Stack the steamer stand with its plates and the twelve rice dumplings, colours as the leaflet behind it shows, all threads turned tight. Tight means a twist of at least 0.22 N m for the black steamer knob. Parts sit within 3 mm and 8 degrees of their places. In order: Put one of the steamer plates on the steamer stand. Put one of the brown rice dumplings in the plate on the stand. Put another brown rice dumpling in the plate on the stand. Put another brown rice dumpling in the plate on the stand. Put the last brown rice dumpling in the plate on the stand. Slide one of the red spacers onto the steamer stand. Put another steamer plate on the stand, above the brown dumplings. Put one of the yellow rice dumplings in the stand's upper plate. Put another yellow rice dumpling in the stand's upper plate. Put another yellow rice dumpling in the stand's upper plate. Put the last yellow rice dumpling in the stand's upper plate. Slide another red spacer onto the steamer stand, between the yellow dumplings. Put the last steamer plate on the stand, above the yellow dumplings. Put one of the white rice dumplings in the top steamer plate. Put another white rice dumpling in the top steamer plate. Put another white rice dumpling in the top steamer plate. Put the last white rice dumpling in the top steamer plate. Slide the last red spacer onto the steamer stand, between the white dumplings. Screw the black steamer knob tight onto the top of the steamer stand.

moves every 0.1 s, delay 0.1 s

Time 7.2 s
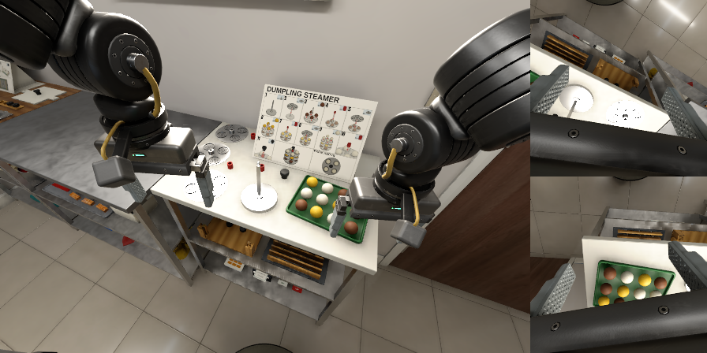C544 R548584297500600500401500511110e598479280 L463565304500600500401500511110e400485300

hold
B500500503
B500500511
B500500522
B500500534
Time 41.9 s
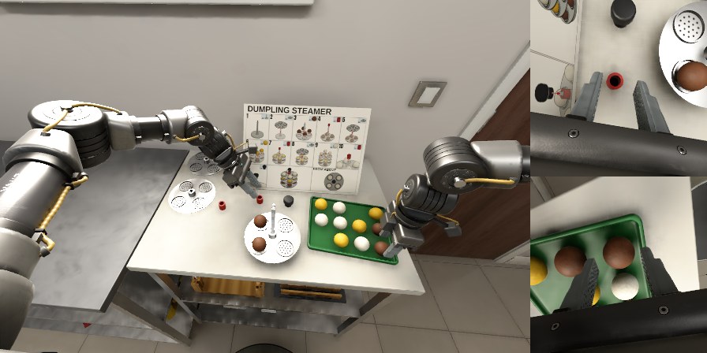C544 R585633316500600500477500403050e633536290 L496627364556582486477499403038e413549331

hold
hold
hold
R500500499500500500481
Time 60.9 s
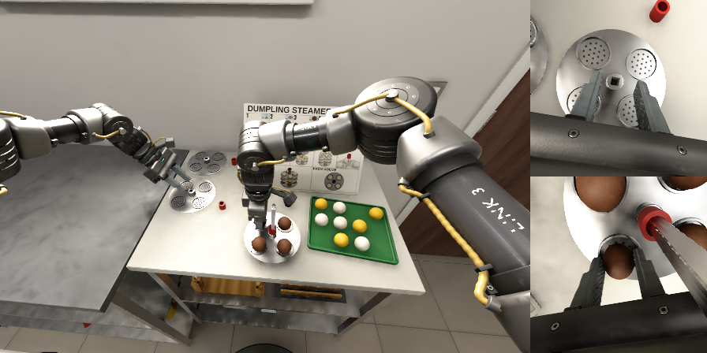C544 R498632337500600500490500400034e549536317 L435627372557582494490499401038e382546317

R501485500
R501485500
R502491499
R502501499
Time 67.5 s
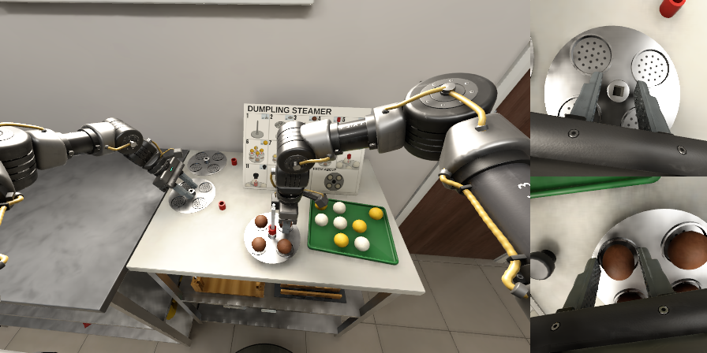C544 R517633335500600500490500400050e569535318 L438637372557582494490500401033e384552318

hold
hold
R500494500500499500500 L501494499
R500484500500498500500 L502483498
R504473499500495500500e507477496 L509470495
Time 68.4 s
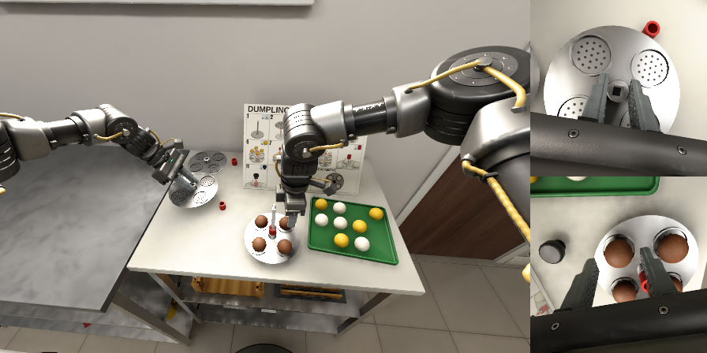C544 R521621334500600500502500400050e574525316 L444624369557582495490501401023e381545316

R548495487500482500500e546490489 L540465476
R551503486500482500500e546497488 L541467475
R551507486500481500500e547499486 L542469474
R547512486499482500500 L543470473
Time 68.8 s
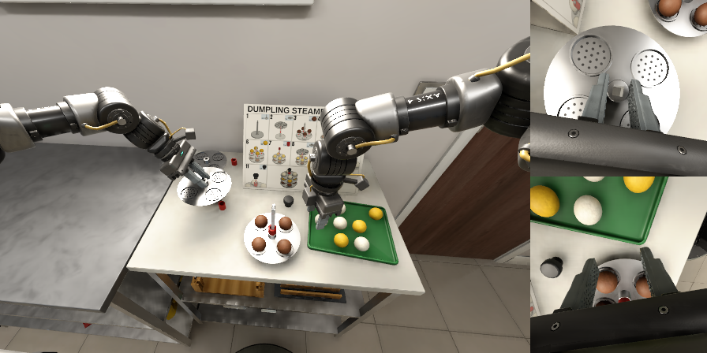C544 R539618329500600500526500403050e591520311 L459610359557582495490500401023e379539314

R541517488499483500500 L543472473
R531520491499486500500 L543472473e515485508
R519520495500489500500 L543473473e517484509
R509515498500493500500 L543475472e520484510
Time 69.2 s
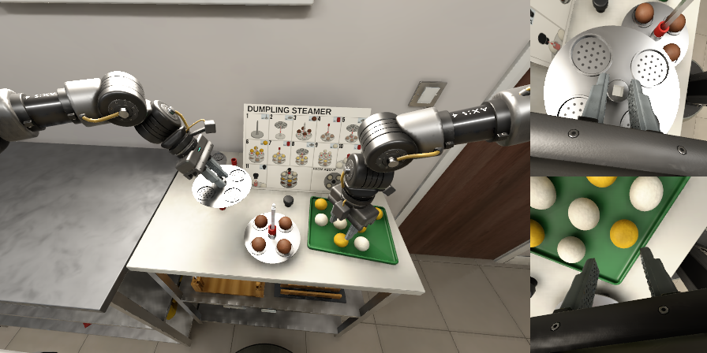C544 R555624324499600499548500412050e605524307 L476599348557582495490500401023e384534317

R503508498 L544476471
R501502500 L545479471
L545482472
L543489474
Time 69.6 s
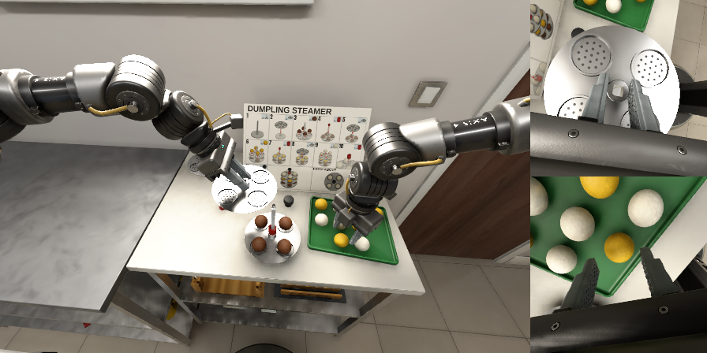C544 R557628323499600499553500415050e607526307 L493590337557582495490500401023e394528321

L537498477
L526507483
L514513490
L505513496
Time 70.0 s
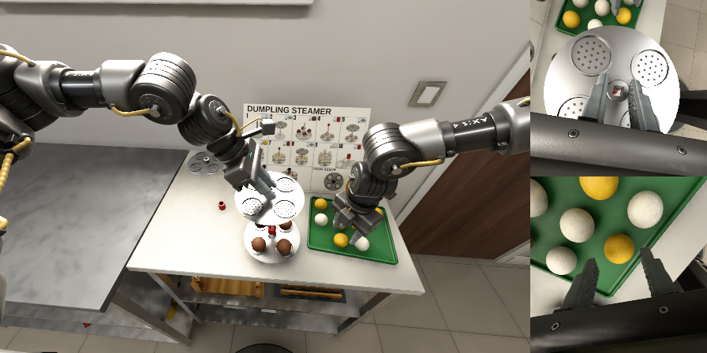C544 R557628323499600499553500415050e607526307 L507588327557582494490500401023e405527326

hold
hold
hold
hold
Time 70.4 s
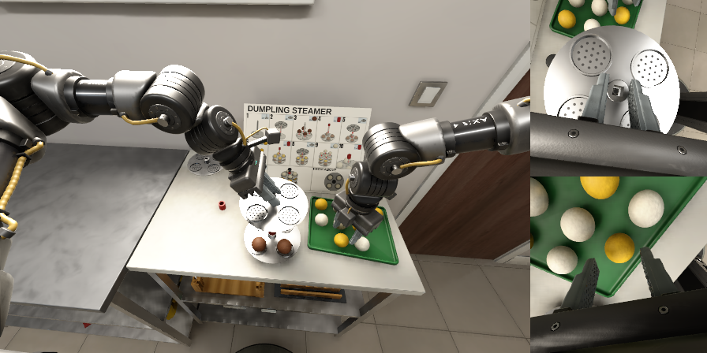C544 R557628323500600499553500415050e607526306 L509592326557582494490500401023e407529327

L500507499
L500515499499499500500e500508502
L500526499e502514503
L500532500
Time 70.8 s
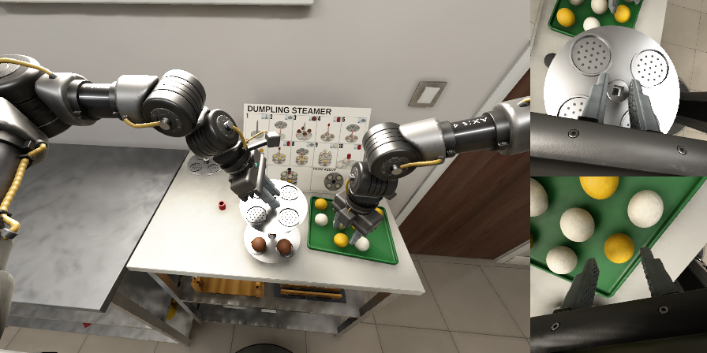C544 R557628323499600499553500415050e607526307 L509595326557582494490500401023e407531328

L500538500
R500501499 L500539499
R500510499501500499500 L499538499
R500519498 L499533499
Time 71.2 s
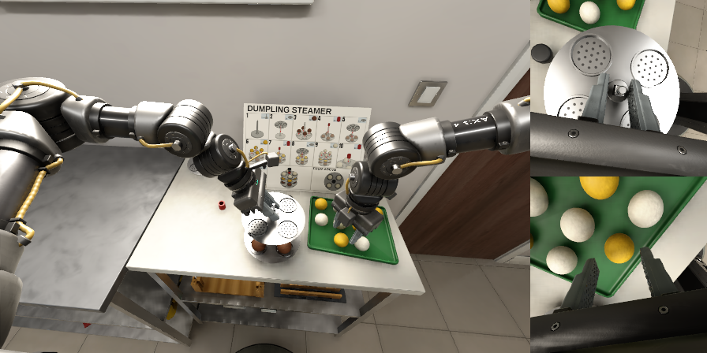C544 R557628323499600499553500415050e607526307 L509608326557582494490499400023e408540329

R500523498 L499524500
R500519499 L500515500
R501511500 L500507500
L500502499
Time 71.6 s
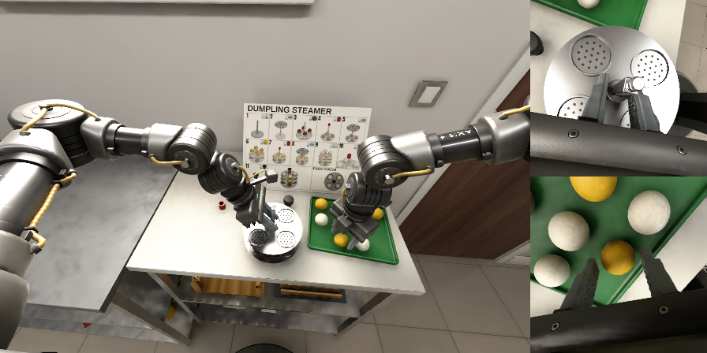C544 R557635322500600500553500415050e606532308 L509619326557582494490499400023e409548329

R500500499
hold
hold
hold
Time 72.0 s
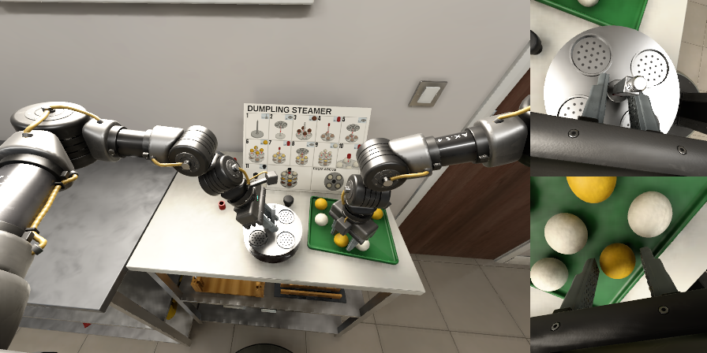C544 R557636322500600500553500415050e606533308 L509620326557582494490500400023e409549330

R500500500500500500481 L500500500500500500514
hold
hold
hold
hold
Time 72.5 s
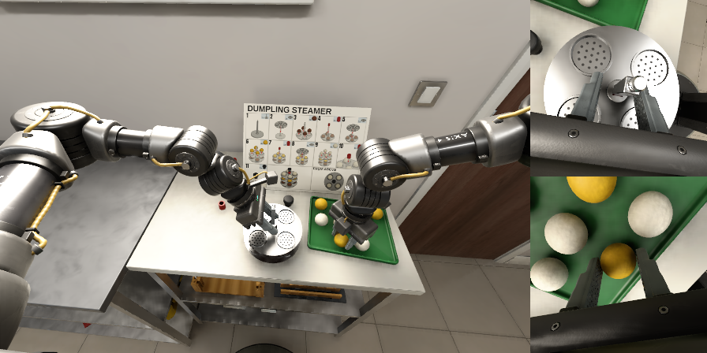C544 R557636323500600500553500415039e606533309 L509620326557582494490500400037e409549330

hold
R500498500 L499498500
R499487499 L493490500
R496475498e500477496 L487481501501500500500
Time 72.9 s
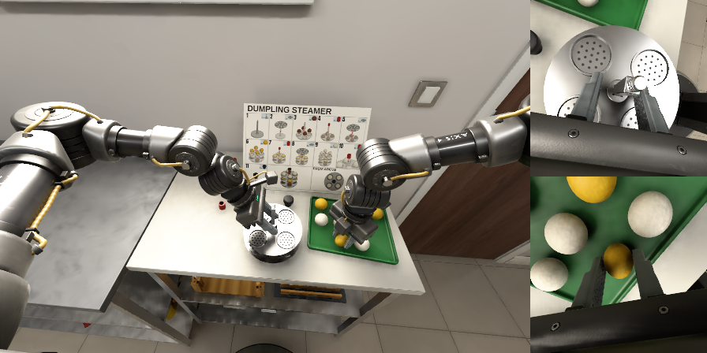C544 R557636323500600500553500415033e606533309 L509620326557582494490499400037e409549330

R487464494 L479471503
R476461490 L473465505
R463465484 L469464513500497499500
R455472480 L468469521500494498500e466479482
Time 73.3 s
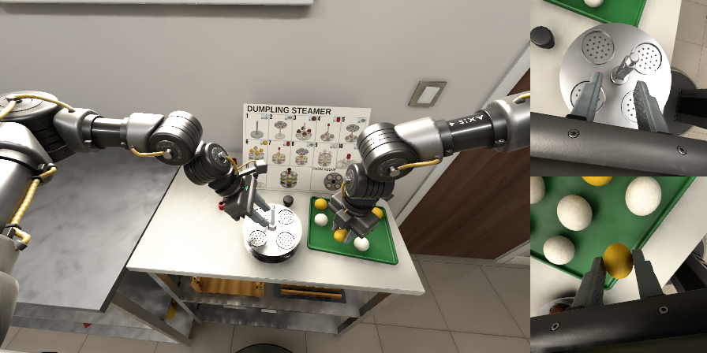C544 R553625321500600500553500415032e603523308 L501610328557582495490501400037e400542327

R448480478500500500500 L469477530499492497500
R446485478 L471484536499491497500
R444488480e446488508 L473493542500490498500
R443489484e444489505 L474499548501490498500
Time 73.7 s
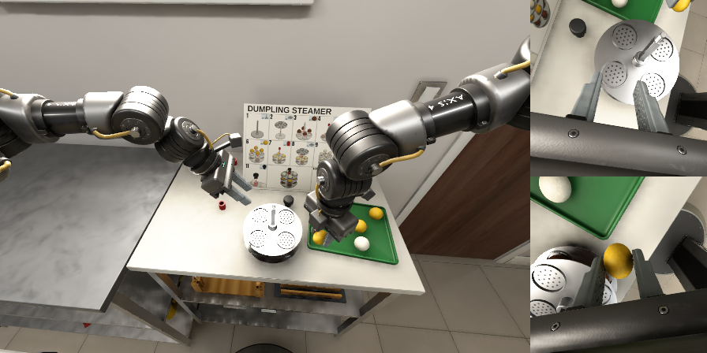C544 R534615313501600501553500415032e587517311 L490600338560580500500500400037e389536320

R443491492e444492502 L476506551501489498500
R444492501 L478511553500489497500
R448496513 L482515554500489497500
R456502521 L484517554501489497500
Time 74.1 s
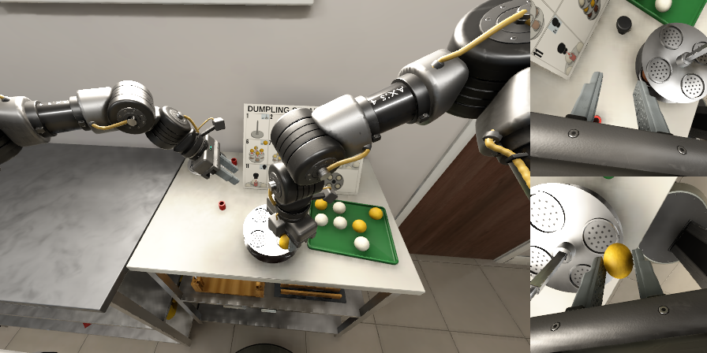C544 R512612310501600501553500415032e565513313 L481601358562578509514500401037e385539318

R468512521 L485520553501489498500
R480520516 L486520553502489498500
R491522508 L487521552502489498500
R497518503 L488522552502489497500
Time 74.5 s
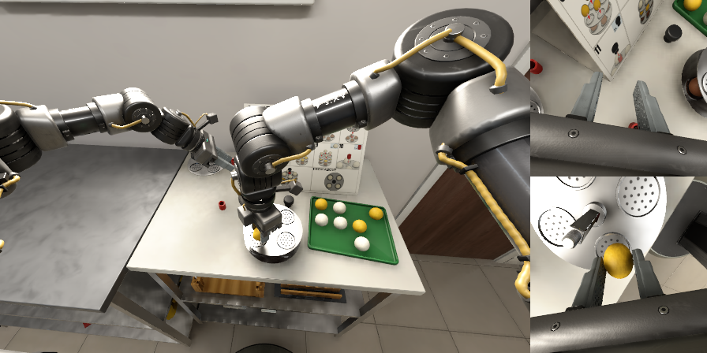C544 R498615317501600500553500415032e552518313 L475608379563575518528500404037e388545321

R500510501 L488523551502488497500
L489524550502488498500
L491524546502490498500
L494524540502491498500
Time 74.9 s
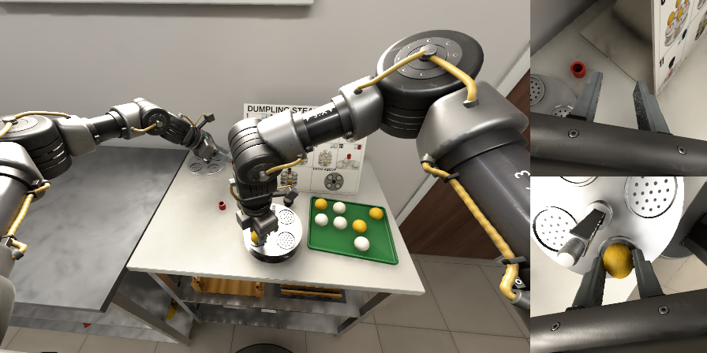C544 R496620318500600500553500415032e551522314 L470617400562573529543500410037e396552325

R501500499 L497522529501492499500
L501518519501494499500
L502511509
hold
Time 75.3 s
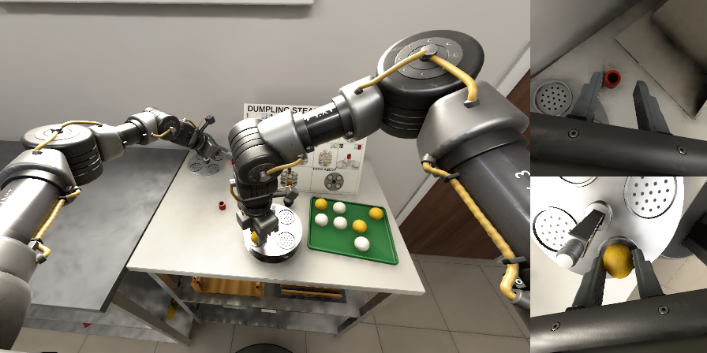C544 R497620318500600500553500415032e551522314 L468626412561571536551500414037e406559328

hold
hold
L501500500
R500500500500500500518
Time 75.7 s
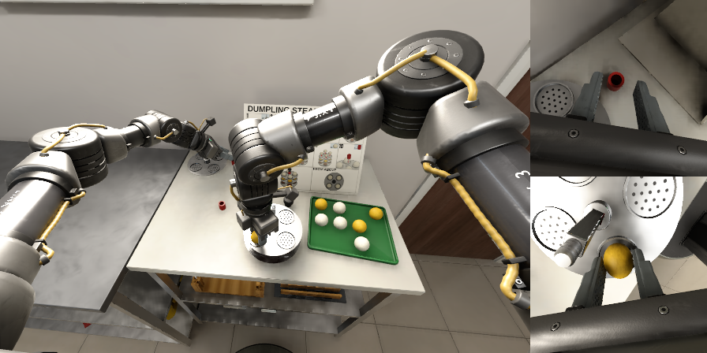C544 R497620318500600500553500415032e551522315 L468627413560571537552500415037e407560328

hold
hold
hold
hold
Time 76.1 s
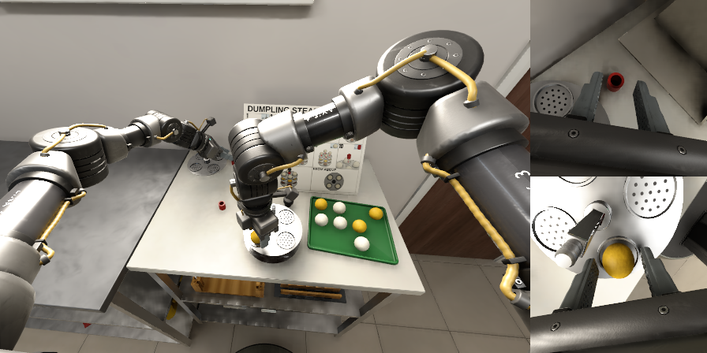C544 R497620318500600500553500415050e551522314 L468627413560571537552500415037e407560328

hold
R500494500
R501484500
R506478504500501500500
R516480511e517483497
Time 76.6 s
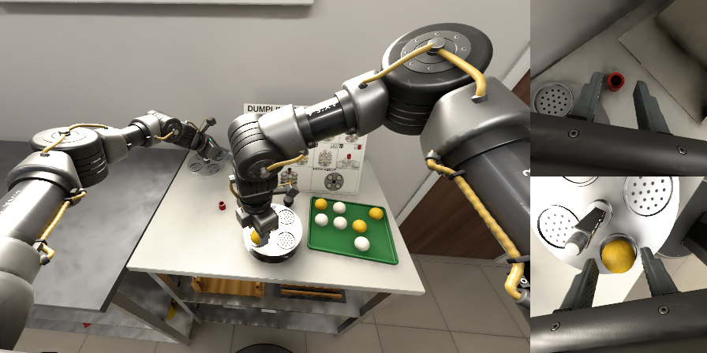C544 R497617318500600500553500415050e551520314 L468627413560571537552500415037e407560328

R527486520499502500500e526487499
R538494529500503500500e534493501
R546501534500504500500e539500502
R548505536500503500500e539504502
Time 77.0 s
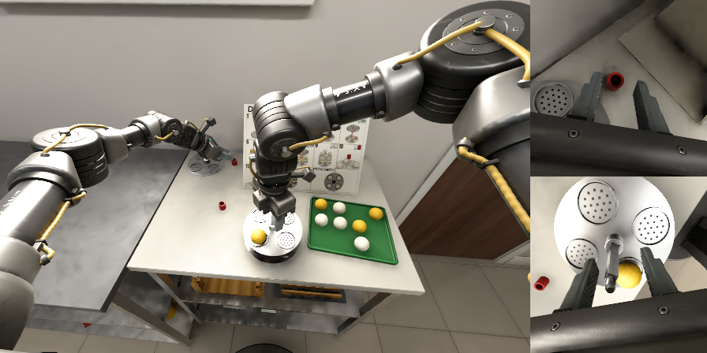C544 R508612326500600500550500413050e560516313 L468627413560570537552500415037e407560328

R548508536500503500500e536506501
R548510536500503500500e533507500
R548512535500503500500
R548514535500504500500
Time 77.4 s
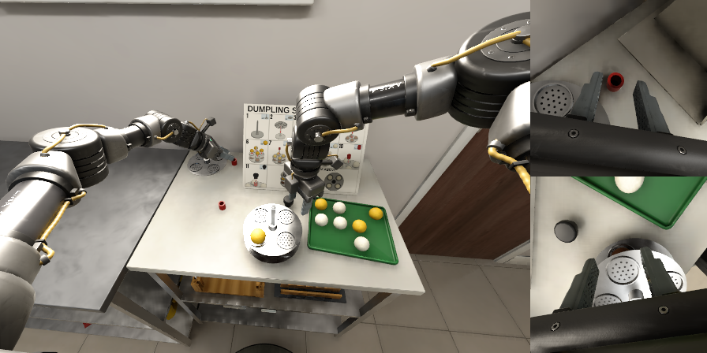C544 R527615340500600500547500411050e575518314 L468627413560571537552500415037e407560328

R546517534500504500500
R541520531500503500500 L500500500
R532521524501502500500
R520521515501502500500
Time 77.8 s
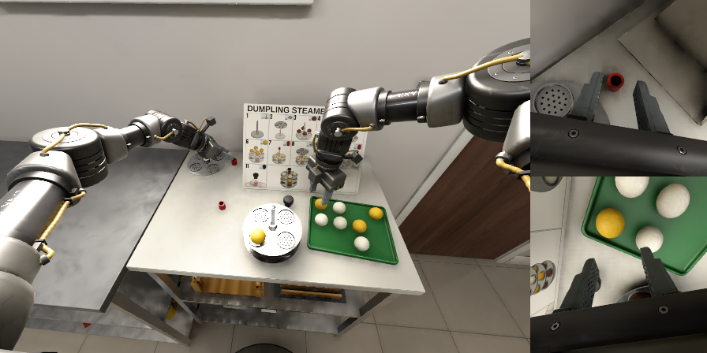C544 R545623353499600499542499409050e584523314 L468627413560571537552500415037e407560328

R510516508
R504509503
hold
hold
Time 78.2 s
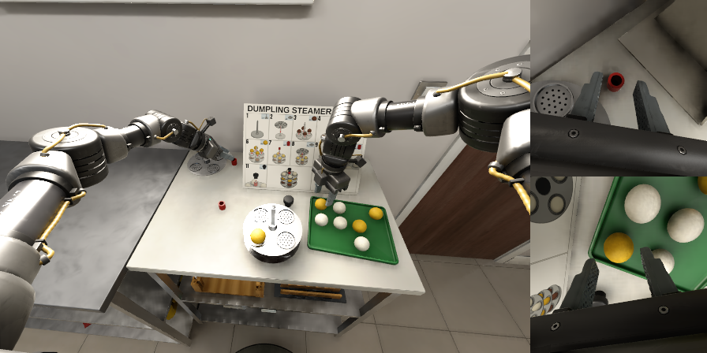C544 R549628356499600500541500409050e586529315 L468627413560571537552500415037e407560328

hold
R500509500500500499500
R500519500
R500523500
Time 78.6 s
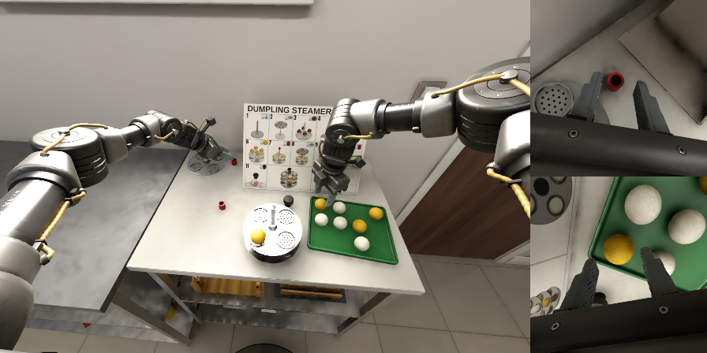C544 R549630356500600500541500409050e586529315 L468627413560571537552500415037e407560328

R500518500
R500511499
hold
hold
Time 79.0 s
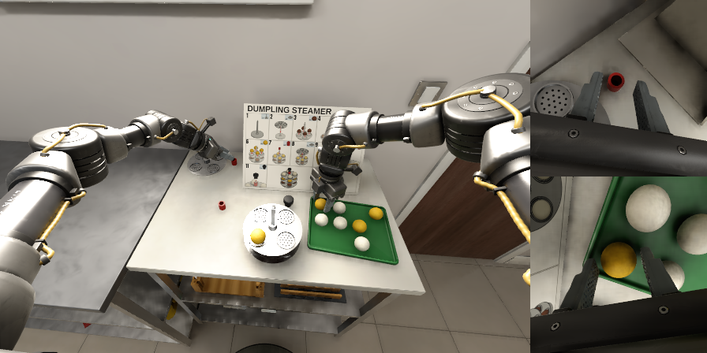C544 R549637356500600500541500409050e585535316 L468627413560571537552500415037e407560328

R500499500500500500481
hold
hold
hold
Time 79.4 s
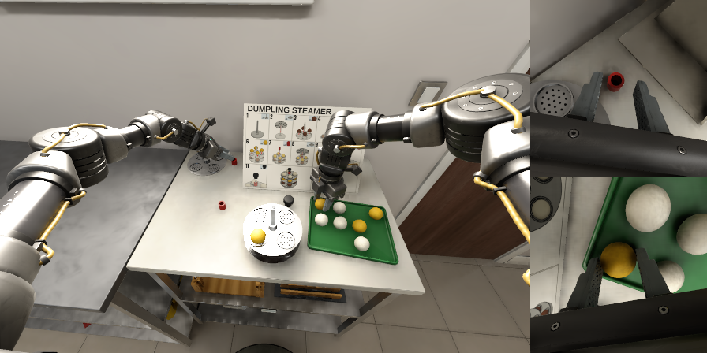C544 R549636356500600500541500409039e585535316 L468627413560571537552500415037e407560328

R500498500
R499489499500501500500
R495479498500502500500
R485469494500505500500
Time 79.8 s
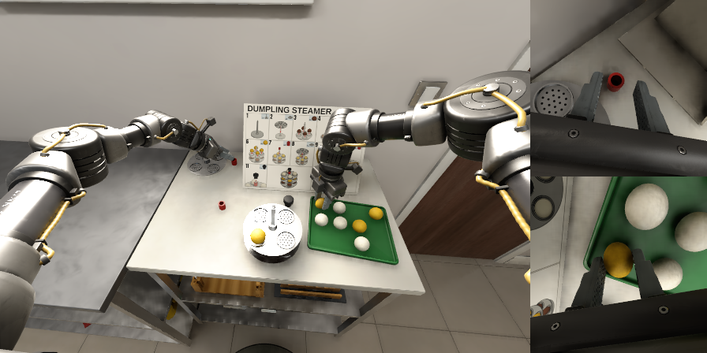C544 R549634356500600500540500409033e585534316 L468627413560571537552500415037e407560328

R474465489500507500500
R464464485500508500500
R459467483500508500500
R455469482500509500500
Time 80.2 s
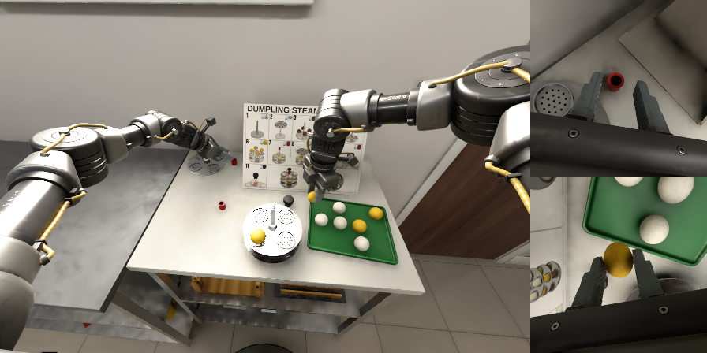C544 R538621352500600500532500405033e582526315 L468627413560571537552500415037e407560328

R454472481500509500500
R453474481500509500500e467484498
R452477480499508500500e464485497
R452482480499508500500
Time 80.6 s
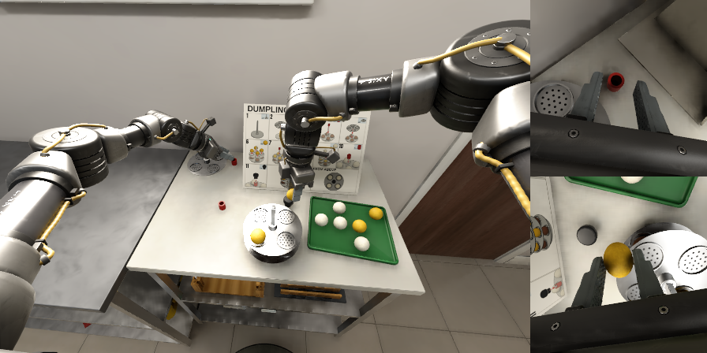C544 R520610345500600500520500402033e571520315 L468627413560571537552500415037e407560328

R454491481500508500500
R461503485500507500500
R468516488500506500500
R479527491500506500500
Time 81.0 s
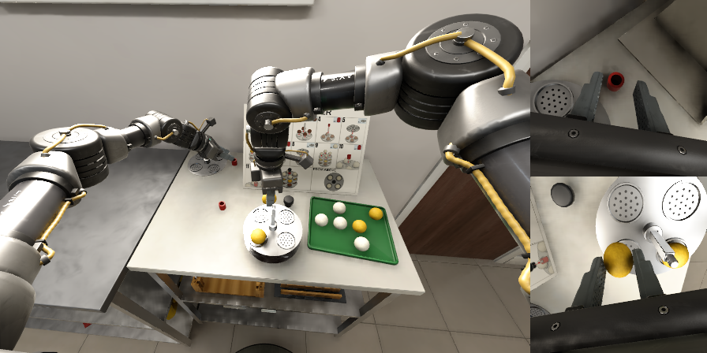C544 R503608338501600500510500400033e557518314 L468627413560571537552500415037e407560328

R488532494500506500500
R495528498
R498519500500502501500
R500509500
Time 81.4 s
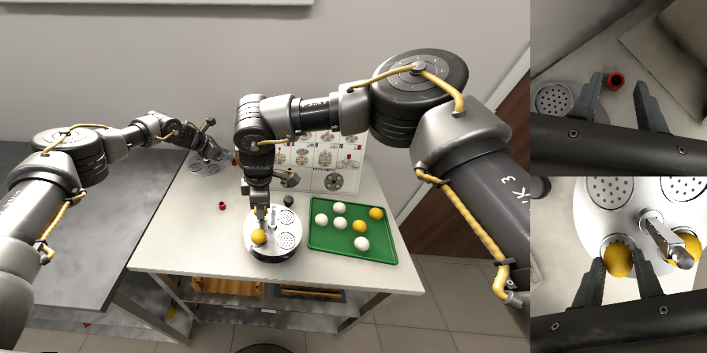C544 R498619336501600500503500400033e551527316 L468627413560571537552500415037e407560328

hold
hold
hold
R500500500500500500517
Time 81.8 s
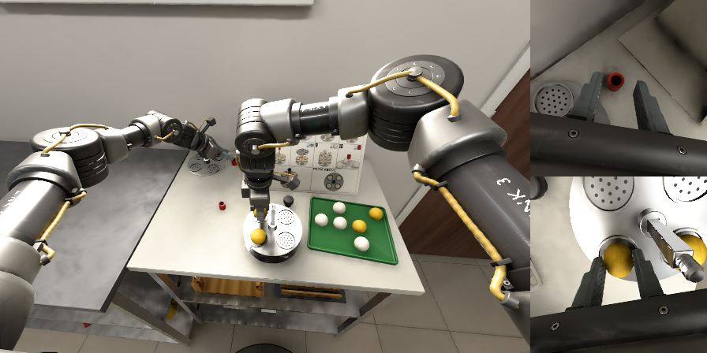C544 R498620336500600500503500400033e551529316 L468627413560571537552500415037e407560328

hold
hold
hold
hold
